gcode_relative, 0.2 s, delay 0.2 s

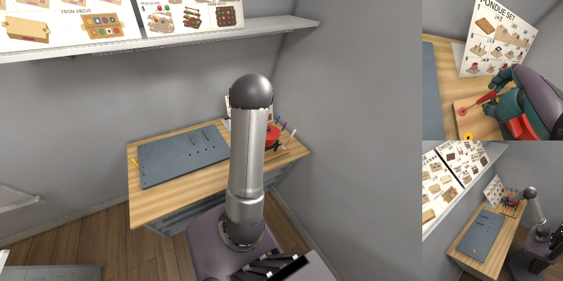R 532 -309 193, 8 -6 -100, 74 -66 10, 31, tips 14 26 124, 21 73 126, 4 71 125, -10 38 58, -21 40 52. Base. Camera 14 122 832, 60 -26 -76, -39 -92 0

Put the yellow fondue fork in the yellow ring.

G91 G1 X0.0 Y0.0 Z0.0 A0.0 B0.0 C0.0 S39.6
